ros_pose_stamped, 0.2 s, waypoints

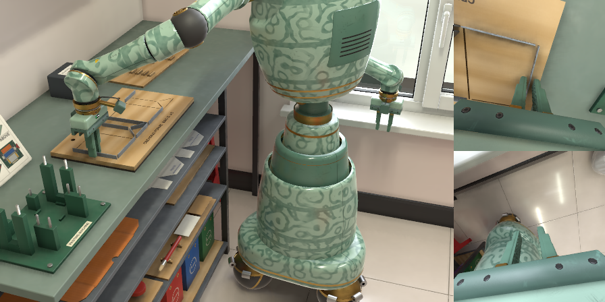R 3 -377 549, 1 1 -100, -87 -50 -1, 30. L 62 736 834, 0 0 -100, -57 82 0, 12. Base. Camera -1242 1246 1652, 69 -50 -52, -59 -80 -2
right_pose: {position: {x: 0.0028, y: -0.3771, z: 0.5490}, orientation: {x: -0.866, y: 0.500, z: 0.000, w: 0.007}}
right_gripper: {position: 0.0301}
left_pose: {position: {x: 0.0624, y: 0.7359, z: 0.8340}, orientation: {x: 0.300, y: -0.954, z: 0.000, w: 0.001}}
left_gripper: {position: 0.0120}
base: {forward: 0.0000, left: 0.0000, turn_left: 0.000}

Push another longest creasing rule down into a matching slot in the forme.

right_pose: {position: {x: 0.0029, y: -0.3771, z: 0.5489}, orientation: {x: -0.866, y: 0.500, z: 0.000, w: 0.007}}
left_pose: {position: {x: 0.0705, y: 0.7285, z: 0.8546}, orientation: {x: 0.287, y: -0.958, z: -0.003, w: -0.003}}
base: {forward: 0.0000, left: -0.0001, turn_left: 0.000}
